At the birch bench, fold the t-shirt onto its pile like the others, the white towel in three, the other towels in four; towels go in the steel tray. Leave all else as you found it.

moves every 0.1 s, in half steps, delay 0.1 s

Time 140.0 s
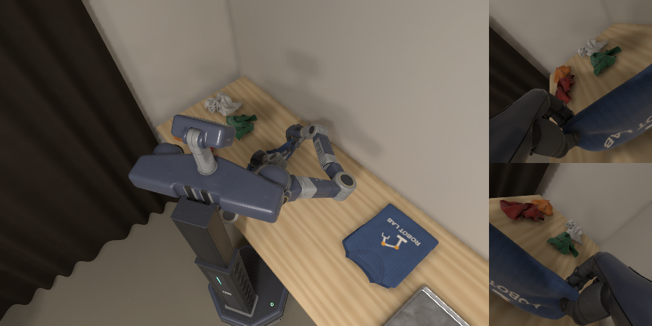C553 R519820524485598516435478573007t516533624i522555626m504556625r488549622l473550609e562777424 L480820491487598517559522423005t516462624i521440625m504444626r487448621l473447609e443801415

R480448518507504505500 L472450524506504503500
R480448518507504505500e504478516 L472450524506504503500
R477448517505504504500e504476516 L472450524507504505500
R477448517505506504500e502480517 L474450523507504505500
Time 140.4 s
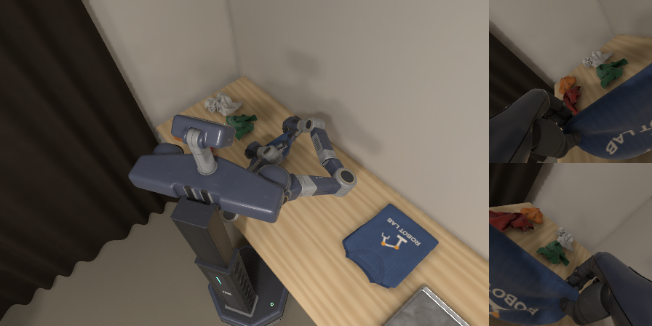C553 R515808529482596521438472574007t516534624i522555626m504556625r488549622l473550609e563772427 L474809497484596522556527422005t516462624i521440625m504444626r487448621l473447609e444801417

R478450519507506505500e501482515 L474450523506504503500
R479450516507504505500e501482515 L472450524506504503500
R481450511506506503500e501484511 L474452523506508503500
R487452505506510503500e505480504 L475454521506510503500
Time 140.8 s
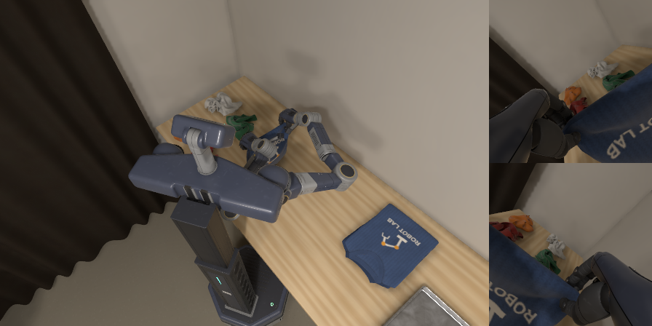C553 R510798533480594526443467575007t516534624i522555626m504556625r487549622l473550609e563768430 L469798503482595527552532421005t516462624i521440625m504444626r487448621l473447609e446800419

R491456496505516504500 L476456518506514503500
R494458489504520503500 L476458518506520503500
R494458485505522502500 L476460518505522502500e502498499
R494460485505522502500 L477460517505520502500e504494500
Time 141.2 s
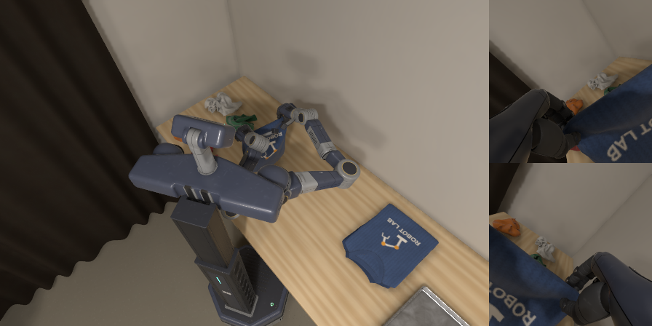C553 R509788532481593532453463580007t515534624i522555626m504556625r487549622l473550609e566762426 L464788508484593533541537417005t516462624i521440625m504444626r487448621l473447609e447800419

R493462483504520503500 L479462516505520502500
R493462483504520503500 L478464519505522502500
R493470483503522501500 L481470520505522502500
R494478481503522501500 L483476519503522501500
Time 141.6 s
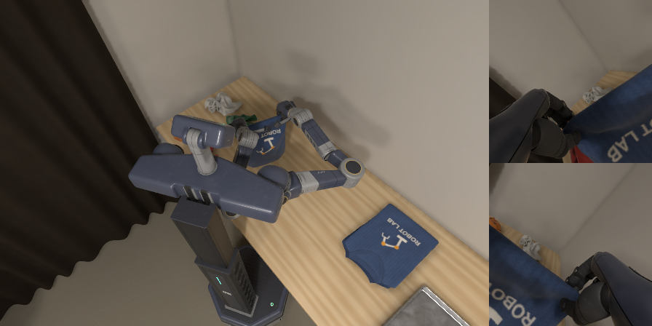C553 R509780529485592537467460585007t515534624i522555626m504556626r487549622l473550609e568755424 L460780512489592538527540412005t517461624i521440625m504444626r487448621l473447609e447799420

R495484478503522501500 L484484516502522499500
R494490476500522500500e501496497 L485490515502522499500
R492494477500522500500e499496503 L488494516503522501500
R493494479500522500500e498506505 L488496516502522499500
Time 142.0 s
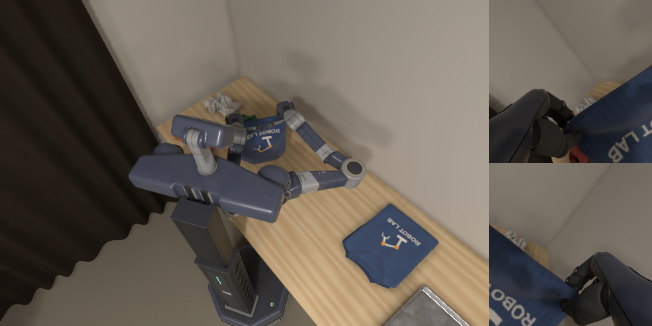C553 R508777525492591540482459589006t515534624i522555626m504556625r487549622l473550609e568755422 L458777517495591541512541410004t517461624i521440625m504444626r487448621l473447609e448800422

R492494477500522500500e496510509 L490496515502522499500
R492494477500522500500e497506511 L490494515502522499500
R490494478500522500500e497500515 L490494515500522500500
R489496476500522500500 L493496516500522500500
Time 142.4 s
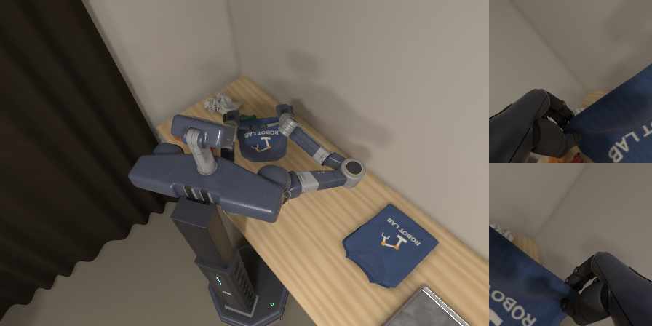C553 R508776520498591541497459591006t514534624i522555626m504556625r487549622l473550609e567756425 L456777520502591542496542409004t517461624i521440625m504444626r487448621l473447609e449799425

R489496476502522499500 L493496516500522500500
R487496477502522499500 L493494516502522499500
R487494477499522498500 L495494516502522499500
R486494478499522498500 L495496516502522499500
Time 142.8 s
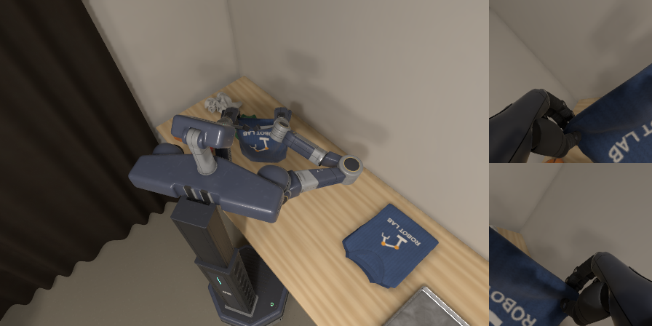C553 R506776515505591542513458590006t514534624i522555626m504556625r487549622l473550609e566756430 L456776524509591541481542411004t518461624i521440625m504445626r487448621l473447609e452798431

R486494478500522500500 L494494515502522499500e516484530
R487494480500522500500 L496494514500520500500
R491496487 L497496506499512498500
R494498494499504498500
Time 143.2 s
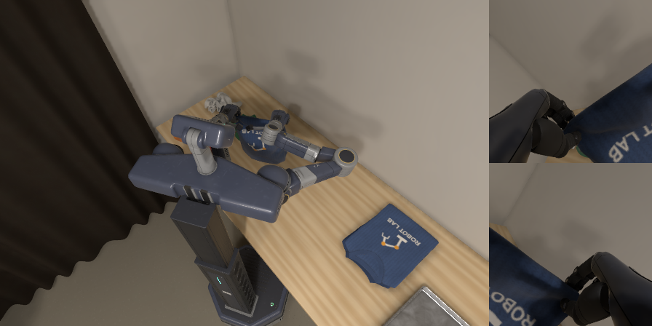C553 R504775511512591541527458587006t514534624i522555626m504556625r487549622l473550609e562755438 L456775528515591540468542415004t518461624i521440625m504445626r487448621l473447609e455795436

hold
hold
hold
L497500499
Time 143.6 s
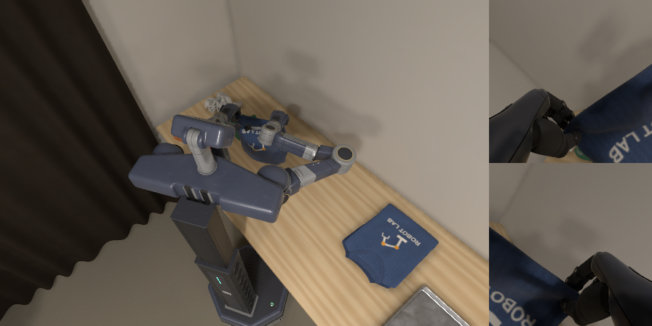C553 R504775511512591540527458587006t514534624i522555626m504556625r487549622l473550609e562754438 L456775527516591539467542415004t518461624i521440625m504445626r487448621l473447609e455795436

hold
R496500497
R496500497
hold
